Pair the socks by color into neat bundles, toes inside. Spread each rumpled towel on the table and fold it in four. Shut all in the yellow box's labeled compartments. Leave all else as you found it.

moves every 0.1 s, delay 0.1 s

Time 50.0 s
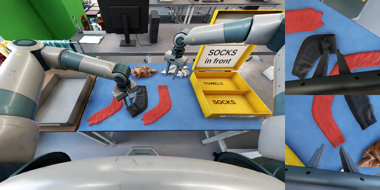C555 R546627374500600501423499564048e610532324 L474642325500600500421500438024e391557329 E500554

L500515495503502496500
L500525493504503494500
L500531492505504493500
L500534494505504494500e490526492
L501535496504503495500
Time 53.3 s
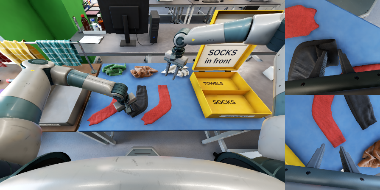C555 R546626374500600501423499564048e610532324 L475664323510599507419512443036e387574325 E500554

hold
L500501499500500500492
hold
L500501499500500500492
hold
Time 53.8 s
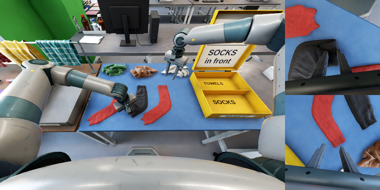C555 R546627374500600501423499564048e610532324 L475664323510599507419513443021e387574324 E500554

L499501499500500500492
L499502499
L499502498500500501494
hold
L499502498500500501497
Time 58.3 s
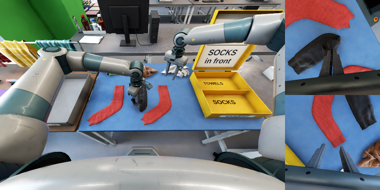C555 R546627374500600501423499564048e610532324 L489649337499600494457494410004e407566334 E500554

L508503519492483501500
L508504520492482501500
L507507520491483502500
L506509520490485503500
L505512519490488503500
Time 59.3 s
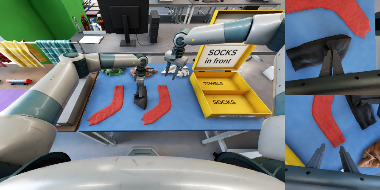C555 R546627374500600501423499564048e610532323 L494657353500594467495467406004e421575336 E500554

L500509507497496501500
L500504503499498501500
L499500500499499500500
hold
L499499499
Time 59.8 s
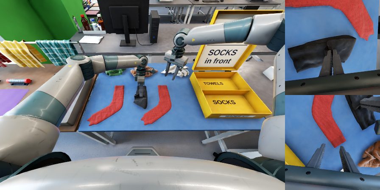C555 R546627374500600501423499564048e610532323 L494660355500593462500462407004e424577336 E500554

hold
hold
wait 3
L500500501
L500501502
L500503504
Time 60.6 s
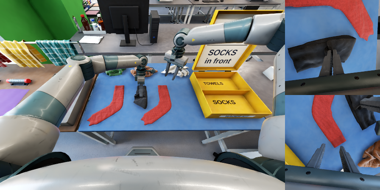C555 R546627374500600501423499564048e610532324 L494660356500593462500462407004e425577336 E500554

L500503505501500500500
L500503505
L500503504
L500502502
hold
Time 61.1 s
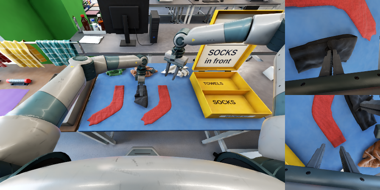C555 R546627374500600501423499564048e610532324 L494661358500593463500463407004e426578336 E500554

hold
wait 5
L499500499500500500518
hold
hold
hold
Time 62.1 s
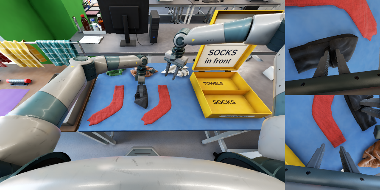C555 R546627374500600501423499564048e610532323 L494662358500593462500462407022e427578336 E500554

hold
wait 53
L499491500502500500500
L499483503504500499500
L499476507508500499500
L499474511510500499500
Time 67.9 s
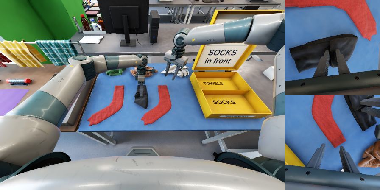C555 R546627374500600501423499564048e610532323 L494659359500594465500465406022e424575336 E500554

L499475517514500500500
L500478522516500500500
L500482527518500500500
L501486529518500500500
L501490529516500500500
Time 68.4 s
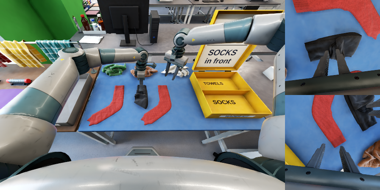C555 R546627374500600501423499564048e610532323 L494650368500599486500486401022e420566337 E500554

L501494526513500500500
L500496517508500500500
hold
hold
hold
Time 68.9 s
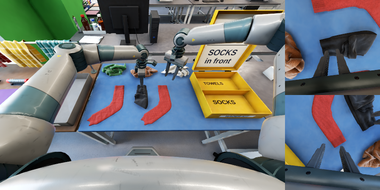C555 R546627374500600501423499564048e610532323 L495648376500600500500500400022e420564337 E500554

hold
L500503507499500499510
L500508515497500499500
L501514522495500500500
L501519523495500500500
L501524516495500500500
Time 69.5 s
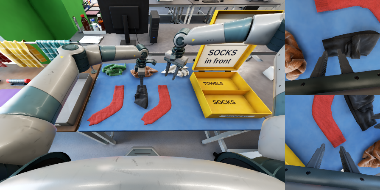C555 R546627374500600501423499564048e610532324 L495651381500600496500496400032e426567338 E500554

L500527509
L500527502
L499524500
L499517499
hold
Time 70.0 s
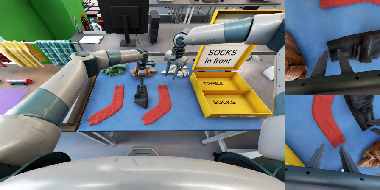C555 R546627374500600501423499564048e610532323 L495662385500600492500492400032e431574337 E500554

hold
hold
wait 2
L499501498
L499502498
L499503498
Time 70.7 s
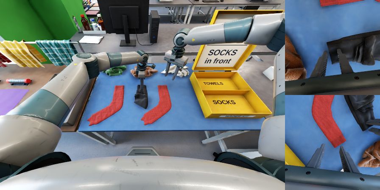C555 R546627374500600501423499564048e610532323 L495664385500600492500492400032e431575337 E500554

L500503499
L500503499
L500503498
L499503498
L499502498
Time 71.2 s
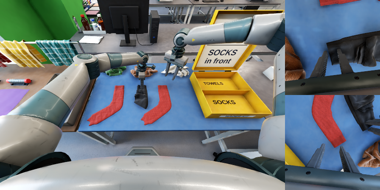C555 R546627374500600501423499564048e610532323 L495665384500600492500492400032e432576337 E500554

L499502499
L499502499
hold
L499502498
hold
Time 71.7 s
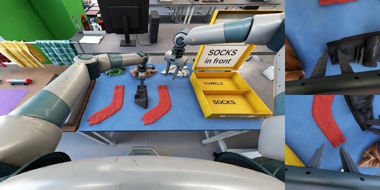C555 R546627374500600501423499564048e610532324 L495666385500600492500492400032e432576337 E500554

hold
hold
L499502499500500500492
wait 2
L499501499500500500492
hold
L499502499500500500493
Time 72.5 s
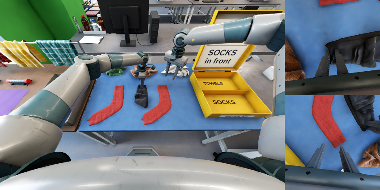C555 R546627374500600501423499564048e610532324 L495666385500600491500491400017e432576337 E500554

hold
L498502499501500500496
hold
L498502499501500500497
hold
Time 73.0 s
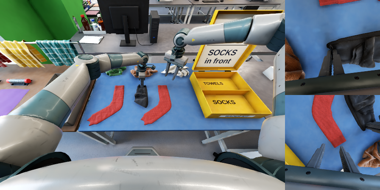C555 R546627374500600501423499564048e610532324 L495666385500600492500492400004e432576337 E500554

hold
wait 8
L498495498501500500500
L498490498503500500500
L498485496504500500500
L498481494505500500500
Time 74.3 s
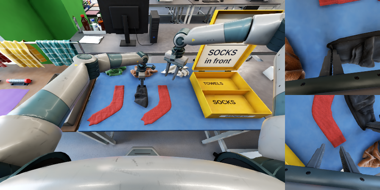C555 R546627374500600501423499564048e610532323 L495664384500600494500494400004e430574337 E500554

L498480491506500500500
L497479489507499500500
L498481486508500500500
L497483484509500500500
L498486482510500500500
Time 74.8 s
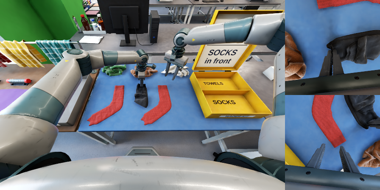C555 R546627374500600501423499564048e610532323 L495657380500600504500504400004e421568337 E500554

L498489481509500500500
L498493481508500500500
L498494483507500500500
L499496488
L499498493
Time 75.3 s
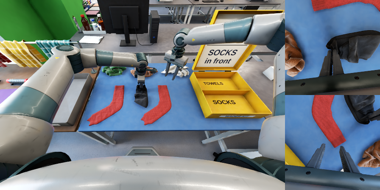C555 R546627374500600501423499564048e610532324 L494653373500599516500516401004e416565336 E500554

hold
hold
hold
hold
L499498494503500500500
L499497489506500500500
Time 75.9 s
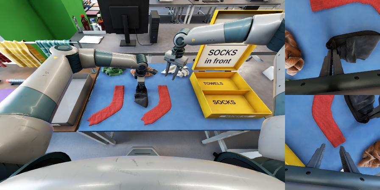C555 R546627374500600501423499564048e610532324 L494653372500598517500517402004e415565336 E500554

L498495484508500500500
L498495481509500500500
L498496478511500500500
L498497476512500500500
L498499475513500500500
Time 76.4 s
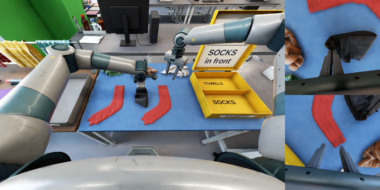C555 R546627374500600501423499564048e610532324 L494652365500595531500531405004e412565336 E500554

L499500475513500500500
L499503475514500500500
L500507476513500500500
L500510478512500500500
L500511481511500500500e510516500
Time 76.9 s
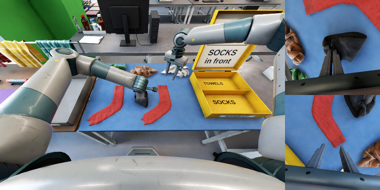C555 R546627374500600501423499564048e610532324 L493653355500587548500548413004e414570335 E500554

L500512484510500500500
L499510487509500500500
L499508491
hold
hold
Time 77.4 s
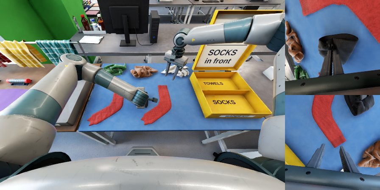C555 R546627374500600501423499564048e610532324 L494658350500582558500558418004e417575335 E500554

hold
L500501496
L500502492501500499500
L500504488
L500505487
L501505488501500500500
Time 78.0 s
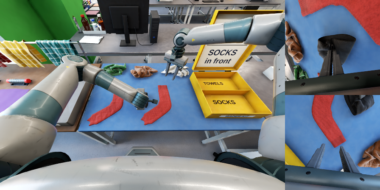C555 R546627374500600501423499564048e610532324 L494659348500581558501558419004e418578335 E500554

L501504489
L500502492
hold
hold
hold
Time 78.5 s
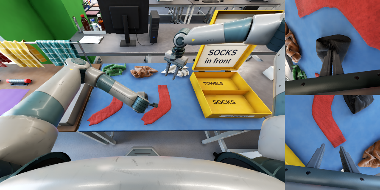C555 R546627374500600501423499564048e610532324 L494660345500581559500559419004e419580335 E500554

hold
hold
hold
L499499499501500500518
hold
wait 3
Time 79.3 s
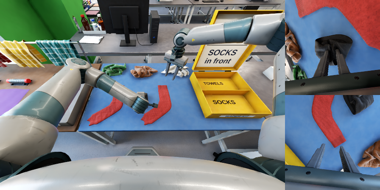C555 R546627374500600501423499564048e610532324 L494660345500581559500559419022e419580335 E500554

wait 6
L500494492496500500500
L500489486493500500500
L500483484489501500500
L500481486488502501500
L499479491487505502500
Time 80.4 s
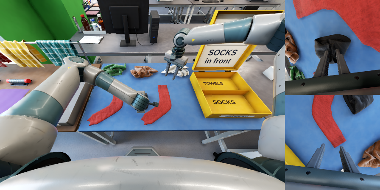C555 R546627374500600501423499564048e610532324 L494656341500586551500551414022e418576335 E500554

L498478494486508502500
L496476496485510502500
L494475497483510503500e481465500
L492475498483511503500e479464499
L491475500483511503500
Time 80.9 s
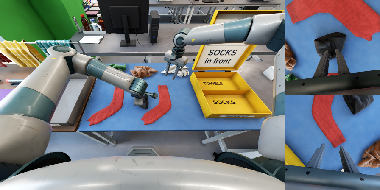C555 R546627374500600501423499564048e610532324 L493647339502595530486530406022e411563336 E500554

L489477503484511503500
L489478505484510502500
L488481506486509502500
L488484507487508502500
L488487509489507502500
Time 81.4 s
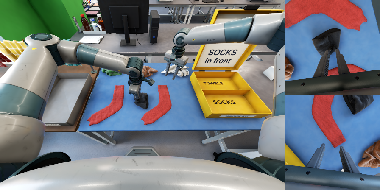C555 R546626374500600501423499564048e610532324 L488638341501600509472509405022e404553334 E500554

L490490509491506502500
L493493506494504501500
hold
L498498500
hold
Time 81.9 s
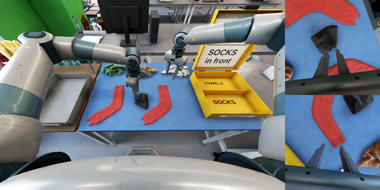C555 R546626374500600501423499564048e610532324 L486635344500600500466500406022e403552333 E500554

hold
hold
R488503493500497500514 L492498497500503500522
R475506488500494500500 L484496494500507500500
R464510482500491500500 L477495492500510500500
R460511481500489499500 L474494491500512500500
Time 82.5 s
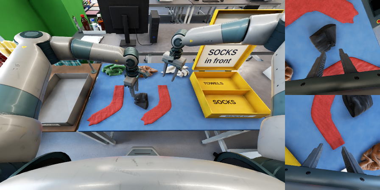C555 R539628371500600501420499560062e607533325 L482634342500600500460500408044e398551332 E500554

R458512479500488499500e471505516 L473494490500513500500
R457514479500487500500e469506516 L472494489500514500500
R455515478500486500500e467507516 L470494488500516500500
R453516477500485500500e465510516 L468494487500517500500
R453517477499484500500e462512516 L466493486500518500500
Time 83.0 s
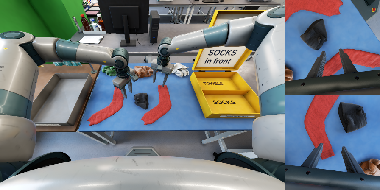C555 R522635362501600501410500543062e594535332 L470633338500600500442500419044e387550326 E500554

R454518478499482500500 L464494486500519500500
R458519480499481500500 L464495485500520501500
R462519482500481501500 L464496484500521501500
R469520485500484501500 L466497483500522501500e469496478
R475520488500487501500 L467498483500523500500
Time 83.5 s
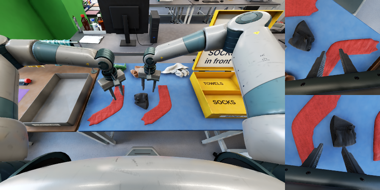C555 R505643354500600500402500519062e580541337 L455631332500600500421500439044e373548317 E500554

R480519490500490500500 L469499483500523500500
R482519492500492500500 L470500484500523500500
R485517494500494500500 L473499485500522501500
R487516494500495500500 L475499486500521501500
R490514495501496501500 L479500487500520501500
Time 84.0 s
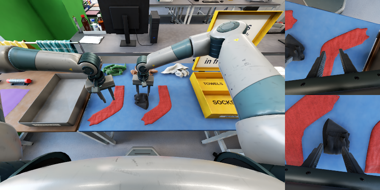C555 R497651352501600500400501507062e573547339 L443631326500600501405500468044e362549307 E500554

R492513495501496501500 L481501487500518500500
R495512497500497500500 L484501488500517500500
R496510498500497500500 L485501489499515500500
R497510498500497500500 L487501490499514501500
R499508498500497500500 L488501491500512501500
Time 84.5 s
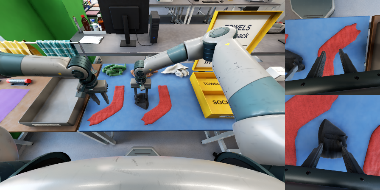C555 R494657351501600500400501502062e569551340 L435632322501600500400501492044e355550300 E500554

R500506498 L493501493500508501500
R501502499
L500499498
hold
hold
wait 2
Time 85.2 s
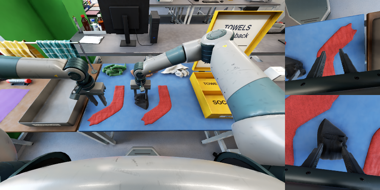C555 R494658350501600500400501500062e569552340 L433632320500600500400500499044e353550298 E500554

R502499499 L502499499
L503499499
hold
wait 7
R501501499
R501502499
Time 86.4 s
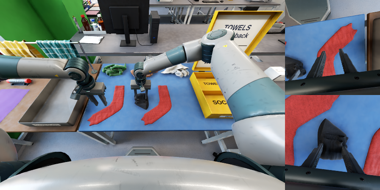C555 R494659350501600500400501500062e569552340 L434633320500600500400500499044e354550298 E500554

R501504499
R501504499
R501504499
R501504499
R501504499
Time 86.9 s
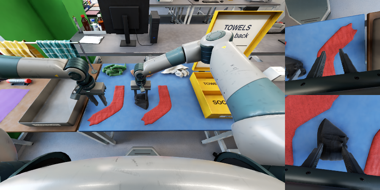C555 R494660350501600500400501500062e569554340 L434633320500600500400500499044e354550298 E500554

R501504499
R501503499
R501503499
R501503499
R501504499
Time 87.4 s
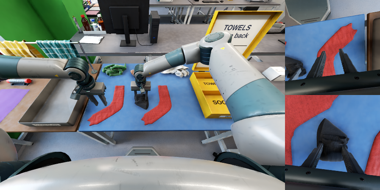C555 R494662350501600500400501500062e569555340 L434633320500600500400500499044e354550298 E500554

hold
R501502499
hold
R501501499
R501501500
R501502500
hold
